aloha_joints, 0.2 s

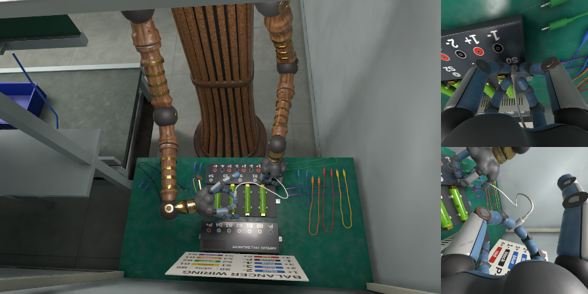R joints -7 30 -1 60 78 -98 -35, 673 113 325, -27 94 -22, 77 34 53, 4, tips 0 -11 162, 116 0 177, 0 13 162, -116 0 177. L joints -49 -20 41 106 13 -74 -45, 515 277 64, 28 -5 -96, -55 81 -20, 31, tips 0 28 177, 24 0 177, 0 -23 176, -23 0 177. Torso joints 623. Base. Camera 927 174 1466, -39 -11 -92, -5 99 -10
[-0.858, -0.341, 0.723, 1.851, 0.221, -1.295, -0.780, 0.16, 0.000, 0.028, 0.177, 0.024, 0.000, 0.177, 0.000, -0.023, 0.176, -0.023, 0.000, 0.177, -0.120, 0.518, -0.022, 1.049, 1.358, -1.703, -0.614, 0.02, 0.000, -0.011, 0.162, 0.116, 0.000, 0.177, 0.000, 0.013, 0.162, -0.116, 0.000, 0.177, 0.623, 0.000, 0.000, 0.000]

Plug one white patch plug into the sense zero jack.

[-0.853, -0.344, 0.724, 1.887, 0.223, -1.328, -0.778, 0.05, 0.000, 0.018, 0.172, 0.010, 0.000, 0.169, 0.000, -0.010, 0.169, -0.010, 0.000, 0.169, -0.120, 0.517, -0.022, 1.050, 1.358, -1.703, -0.614, 0.00, 0.000, 0.000, 0.153, 0.116, 0.000, 0.177, 0.000, -0.006, 0.146, -0.116, 0.000, 0.177, 0.623, 0.000, 0.000, 0.000]
